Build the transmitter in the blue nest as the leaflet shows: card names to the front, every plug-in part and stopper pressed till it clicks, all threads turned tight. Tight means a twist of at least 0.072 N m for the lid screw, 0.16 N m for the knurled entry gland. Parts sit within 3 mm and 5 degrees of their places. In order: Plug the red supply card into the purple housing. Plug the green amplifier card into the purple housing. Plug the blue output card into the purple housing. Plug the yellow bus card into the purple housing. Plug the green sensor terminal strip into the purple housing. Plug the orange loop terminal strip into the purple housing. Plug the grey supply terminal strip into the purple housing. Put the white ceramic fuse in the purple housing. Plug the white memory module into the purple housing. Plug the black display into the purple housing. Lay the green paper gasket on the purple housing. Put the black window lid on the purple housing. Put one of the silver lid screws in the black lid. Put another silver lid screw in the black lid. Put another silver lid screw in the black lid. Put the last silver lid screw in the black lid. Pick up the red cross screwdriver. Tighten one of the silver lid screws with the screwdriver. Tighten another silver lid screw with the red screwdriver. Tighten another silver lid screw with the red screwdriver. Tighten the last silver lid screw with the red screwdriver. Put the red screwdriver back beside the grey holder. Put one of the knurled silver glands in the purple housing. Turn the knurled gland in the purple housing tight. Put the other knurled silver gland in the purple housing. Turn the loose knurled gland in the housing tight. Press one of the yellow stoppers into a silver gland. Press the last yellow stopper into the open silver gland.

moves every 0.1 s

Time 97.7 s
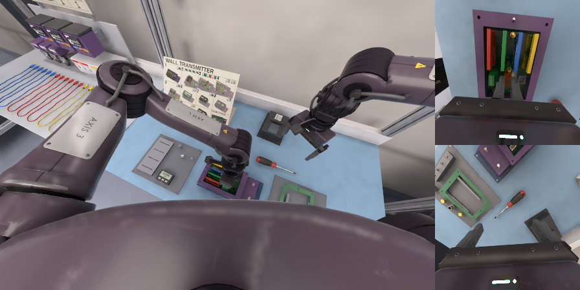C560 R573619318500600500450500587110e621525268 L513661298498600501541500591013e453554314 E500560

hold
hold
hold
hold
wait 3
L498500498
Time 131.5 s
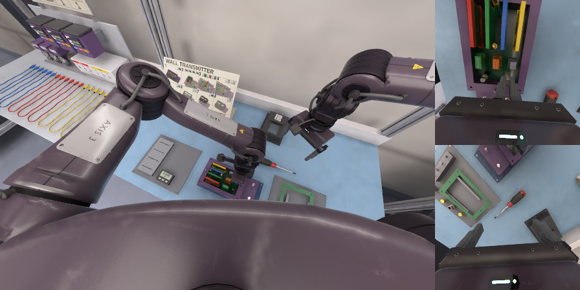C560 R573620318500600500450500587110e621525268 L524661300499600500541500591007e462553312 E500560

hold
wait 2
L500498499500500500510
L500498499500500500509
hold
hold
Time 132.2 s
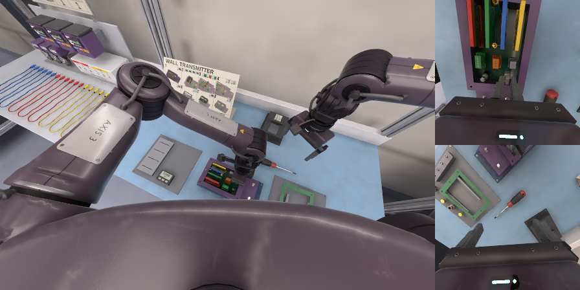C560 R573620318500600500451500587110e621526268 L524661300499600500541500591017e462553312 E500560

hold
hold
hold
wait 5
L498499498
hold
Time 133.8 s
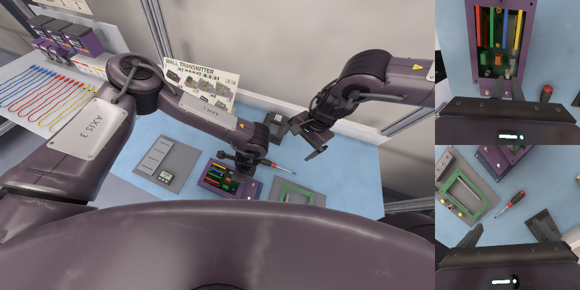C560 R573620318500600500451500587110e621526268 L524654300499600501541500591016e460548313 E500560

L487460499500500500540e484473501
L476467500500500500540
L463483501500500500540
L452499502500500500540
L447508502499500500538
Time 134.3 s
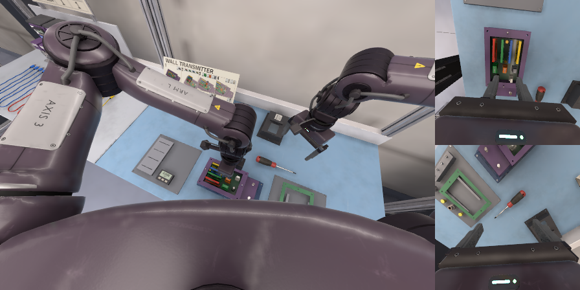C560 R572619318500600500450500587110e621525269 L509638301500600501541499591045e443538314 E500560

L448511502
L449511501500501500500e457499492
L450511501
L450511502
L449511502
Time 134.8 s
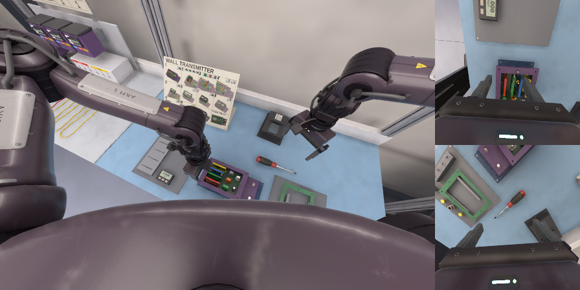C560 R573619318500600500451500587110e622526268 L481644303500600501542499591068e417539309 E500560

L449511502
L449511502
L449511502e452513467
L449512501500501500500e452522461
L451515501e458523459
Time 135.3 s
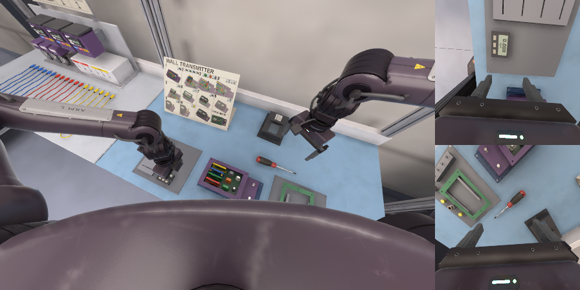C560 R573619318500600500451500587110e622526268 L454651304500600500543500590068e390546292 E500560

L454519502e468518461
L465524501e481513475
L479526501e494515488
L491523500e499517496
L498517499
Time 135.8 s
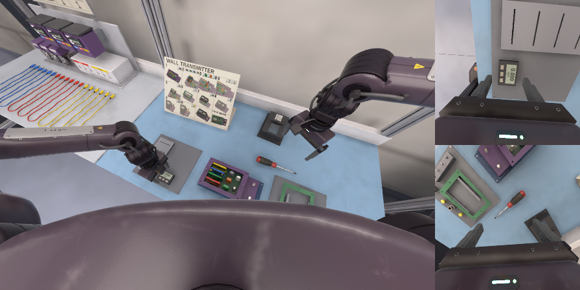C560 R573619318500600500451500587110e622525269 L438664305500600500543500590068e381554279 E500560

L501508499
L500502499
hold
hold
hold
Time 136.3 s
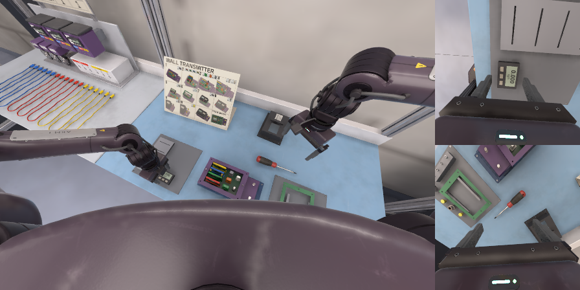C560 R573619318500600500451500587110e622525268 L438666305500600500543500590068e381555279 E500560

hold
L501499500
L502499500
hold
hold
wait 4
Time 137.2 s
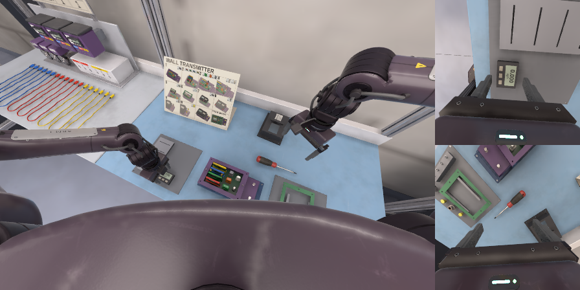C560 R573619318500600500450500587110e622525268 L439665305500600500543500590068e381555280 E500560

L500509498
L499517498
L499518498
L500514499
L500508499
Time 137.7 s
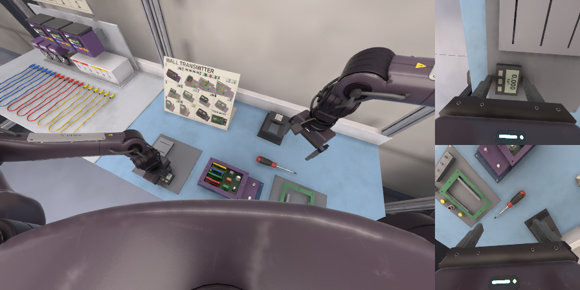C560 R573619318500600500451500587110e622525268 L438673305500600500543500590068e383558281 E500560

L500502499500500500500
hold
L500499499500500500460
L500499499500500500460
L500499499500500500460
L500499499500500500460
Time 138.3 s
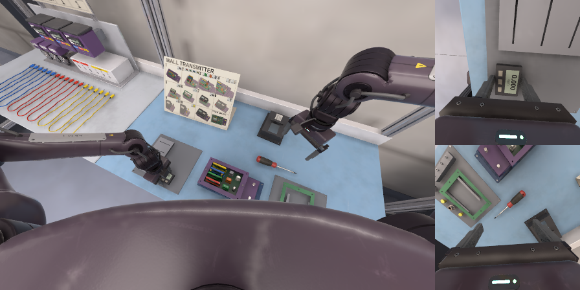C560 R573619318500600500451500587110e622525268 L438673305500600500543500590052e383559282 E500560

L500500499500500500460
L500500499500500500490
L500500499500500500490
L500500499500500500490
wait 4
L500492499
L500484499
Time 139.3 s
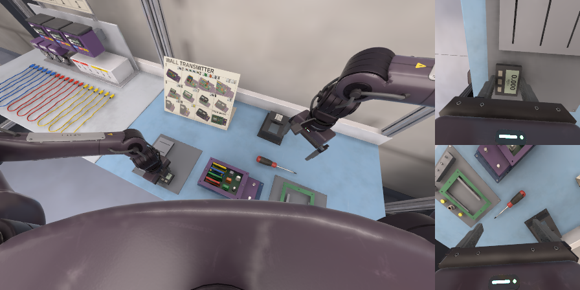C560 R573619318500600500450500587110e622525268 L438671305500600500543500590051e383558281 E500560

L504475499
L510469499
L524469499e511489516
L538473499e520492529
L546477500e529496536
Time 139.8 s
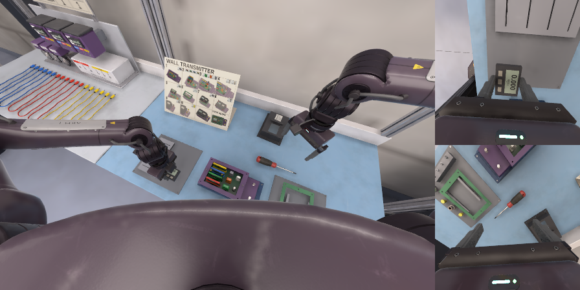C560 R573619318500600500451500587110e622526269 L451657305500600500543500590051e386554287 E500560

L548480499500499500500e534498536
L549481499e538498535
L548482498e541498532
L548482498e546489531
L548483498e550484528
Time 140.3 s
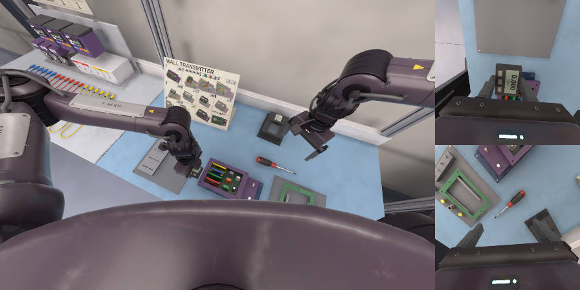C560 R573619318500600500451500587110e622525268 L478647305500600500542500591051e407551305 E500560

L548484498e552480523
L547487499e551483517
L540496499500499500500e543494512
L531506498e532505508
L516512499e518510504
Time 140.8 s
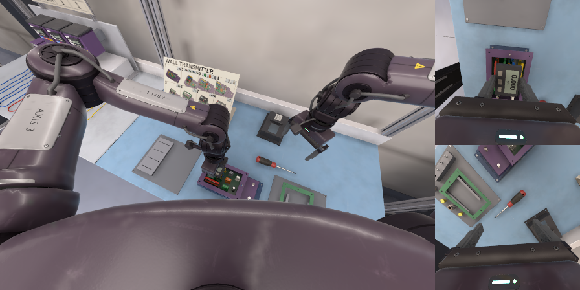C560 R573619318500600500450500587110e621526268 L499645304499600500541501591051e431546314 E500560

L503514499e505509502
L499509499
hold
hold
hold
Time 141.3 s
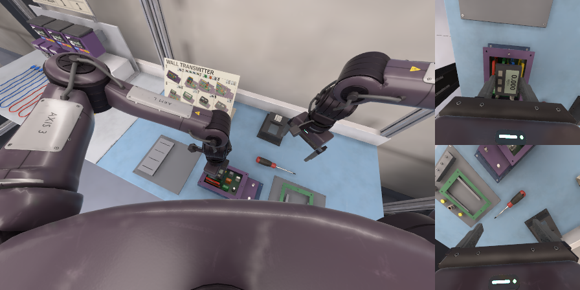C560 R573621318500600500450500587110e622526269 L500650305500600500541500591051e434550314 E500560

hold
hold
L497499499
hold
hold
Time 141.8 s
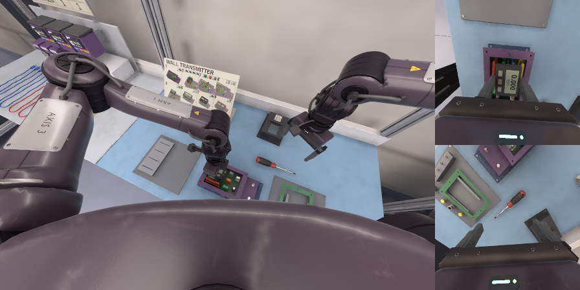C560 R573621318500600500450500587110e622526269 L499650305500600500541500591051e433550314 E500560

hold
hold
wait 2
L498505498500500499500
L498510498
L498511498
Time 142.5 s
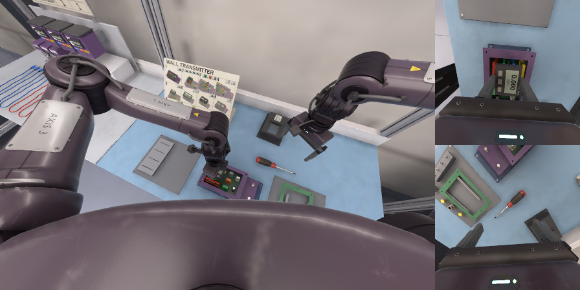C560 R573621318500600500451500587110e622526269 L499651304500600500541500591051e433551314 E500560

L499509499
L499508498
L499508498
L499510498
L499513499
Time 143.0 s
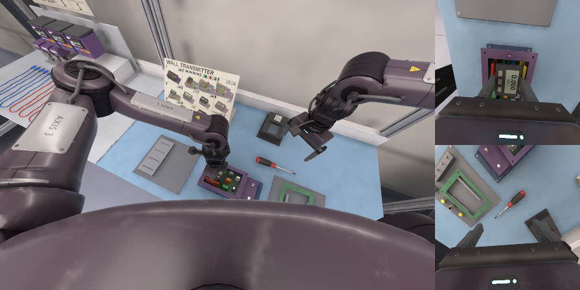C560 R573621318500600500451500587110e622526269 L499655305500600500541500591051e434553314 E500560

L499513498
hold
hold
hold
hold
L499509498
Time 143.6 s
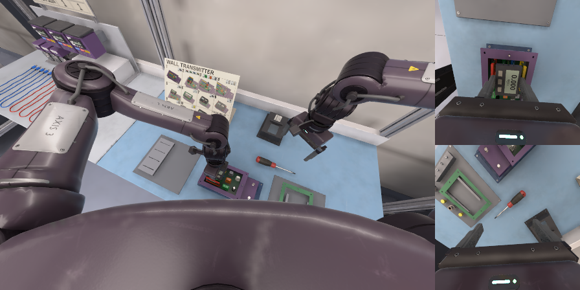C560 R573621319500600500451500587110e622526270 L500655305500600500541500591051e434553315 E500560

L499506498
L499502498
L499499498
L499498498
hold
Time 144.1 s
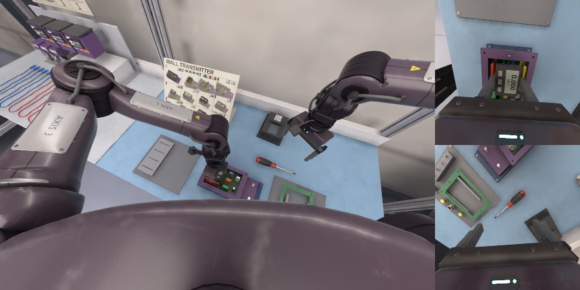C560 R573621318500600500450500587110e622526268 L499654304500600500541500591051e433553314 E500560

hold
hold
hold
L499498498500500499513
hold
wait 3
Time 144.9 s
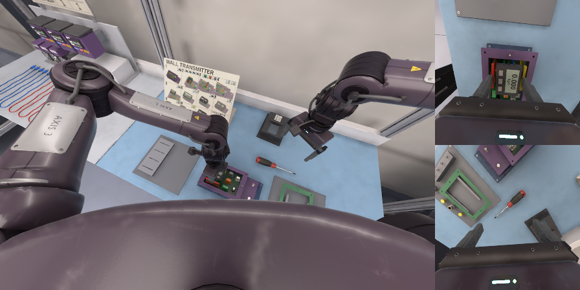C560 R573621318500600500451500587110e622526268 L499654304501600500541500591064e433553314 E500560

hold
hold
hold
hold
hold
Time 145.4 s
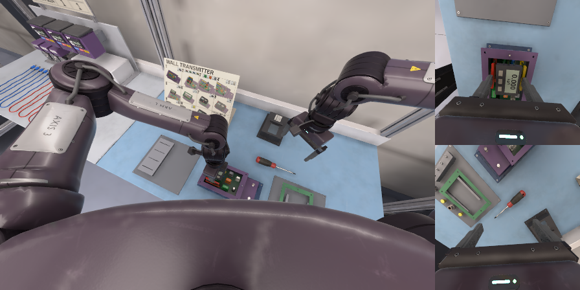C560 R573621318500600500450500587110e622526269 L499654304501600500541500591064e433553314 E500560

R502507494500505500460e503509500 L496489500
R507517489499510500460e508518496 L492480502
R512527483499515499460e510525493 L480480508
R514533480499519498500e512533490 L467485514
R515536477499521498460e512534485 L457491518
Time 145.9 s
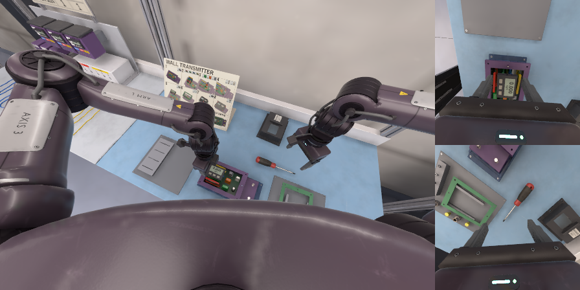C560 R578634311501600498474502597080e626537265 L488646309501600500541499591064e423547312 E500560

R517539476499522498460e511531481 L452496520
R517539476499522498460e508524482 L452498520
R518540475499523498474e506519484 L453499520500500501500
R518540476499523498500e504517485 L453499520e470493481
R518539476499522498500e503514488 L452499520e470493479
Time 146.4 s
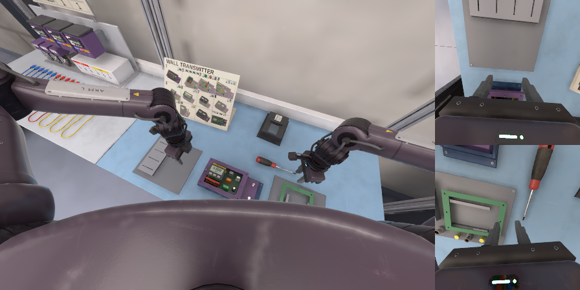C560 R589656298503600494518505598032e630550255 L463645321501600500541500591064e402543301 E500560

R516534478499519498500e501509492 L452499520e474496479
R512529482499517498500 L452500520e477498480
R508521487500513499500 L455499520
R505514491500508499500 L459500517
R503507495 L468500513
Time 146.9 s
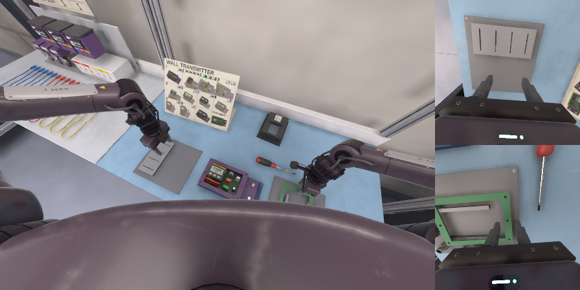C560 R595669291504600492541506591032e631554252 L439646332501600500541500591064e389542290 E500560

R501501498500501500500 L477499509
L487499505
hold
hold
hold
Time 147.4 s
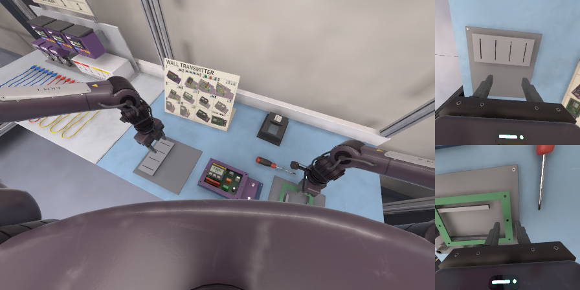C560 R595670291503600492542506591032e631554252 L435646334500600500541500591064e387542288 E500560

hold
hold
R499499498
L501500499
R499499498
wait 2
L499499498
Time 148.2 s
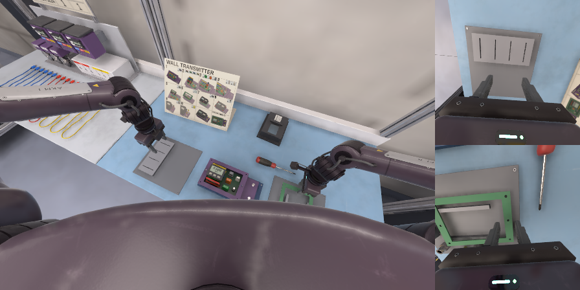C560 R595669290503600492542506591032e631554252 L435646334500600500541500591064e387542288 E500560

hold
hold
hold
R499506500501500500500e500508500 Le502504501
R499513500e499511503
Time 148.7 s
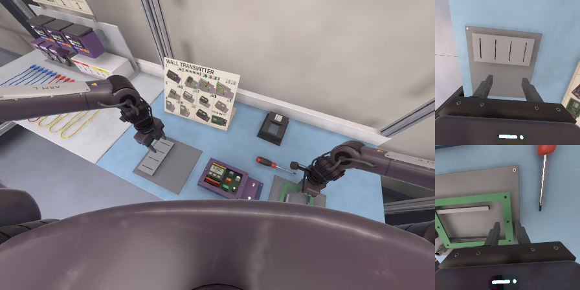C560 R595670290503600493542505591032e631553252 L435644334500600500541500591064e387541288 E500560

R500513499501499500500
R500509499
R500506499
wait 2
R499499499500500500468
hold
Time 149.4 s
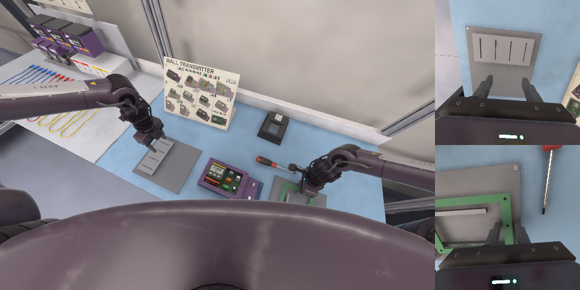C560 R595673290503600493541505591032e631555253 L435644334500600500541500591064e387541288 E500560

hold
hold
R500499499
hold
hold
hold
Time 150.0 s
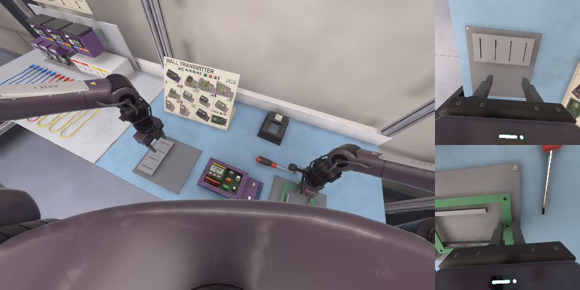C560 R595673290503600493541505591019e631555253 L435644334500600500541500591064e387541287 E500560

R499493499
R499486499
R500479499
R500473499500501500500
R499468498500503499500
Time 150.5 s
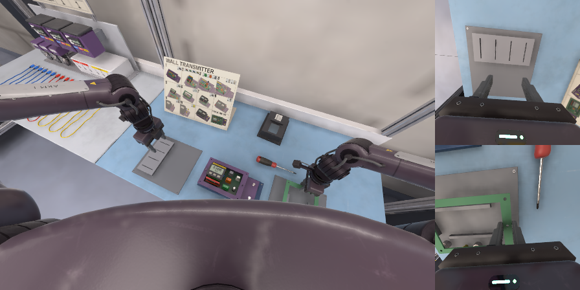C560 R595663290503600494542504591019e632553248 L435644334500600500541500591064e387541287 E500560

R496468499500506499500
R486472499501512499500
R475477499501519499500
R463482500502526499500
R453486501502530499500
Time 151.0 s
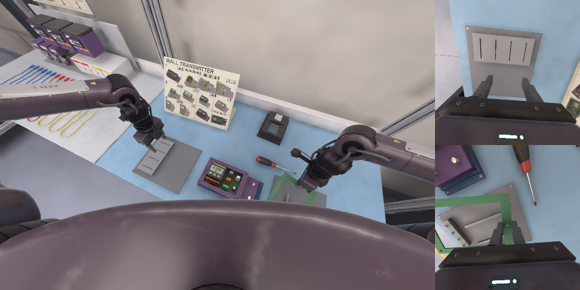C560 R582650291503600495570501571019e632552249 L435644334500600500541500591064e387541288 E500560

R449489500502532500500e490500547
R448490500502532500500e485499553
R449490500502532500500e480500555
R448491499502533500500e473501558
R447491499502533501500e463494559
